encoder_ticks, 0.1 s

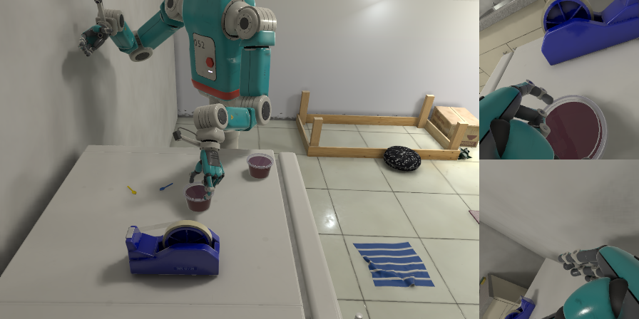R joints 21 45 -7 132 -118 48 -68, 352 -91 1129, 25 97 7, 91 -20 -37, 63, tips 10 -8 81, 14 69 82, 3 70 83, -8 70 80, -19 69 68. L joints 14 15 13 99 -10 -76 70, 372 308 888, 40 -13 -91, -27 -96 2, 38, tips 13 1 73, 12 -65 72, 4 -29 44, -6 -28 39, -14 -26 35. Torso joints 409. Camera 790 805 1371, -63 -57 -53, -69 72 4
2292,2564,1973,3550,702,2591,1273,63,10,-8,81,14,69,82,3,70,83,-8,70,80,-19,69,68,2202,2214,2200,3176,1936,1185,2844,38,13,1,73,12,-65,72,4,-29,44,-6,-28,39,-14,-26,35,409

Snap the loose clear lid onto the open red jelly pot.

2298,2562,1970,3550,699,2595,1277,63,10,-8,81,14,69,82,3,70,83,-8,70,80,-19,69,68,2200,2210,2197,3152,1933,1203,2851,23,9,-6,74,10,-55,73,4,-29,44,-7,-27,39,-14,-26,35,408
